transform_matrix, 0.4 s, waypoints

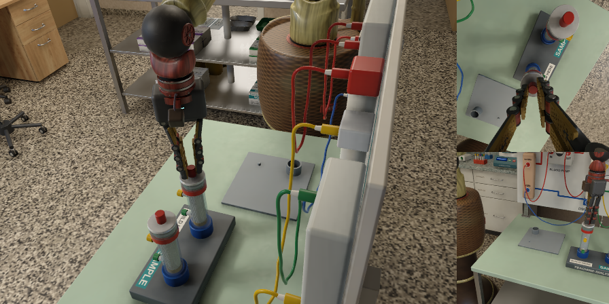R 629 -507 230, 1 -1 -100, -12 -99 1, 16. Base. Camera 1240 -523 734, -77 12 -62, 21 97 -8
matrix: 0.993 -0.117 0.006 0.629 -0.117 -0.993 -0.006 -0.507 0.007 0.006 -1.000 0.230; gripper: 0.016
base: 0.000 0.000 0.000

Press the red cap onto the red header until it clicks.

matrix: 0.993 -0.117 0.002 0.626 -0.117 -0.993 -0.003 -0.505 0.002 0.003 -1.000 0.212; gripper: 0.000
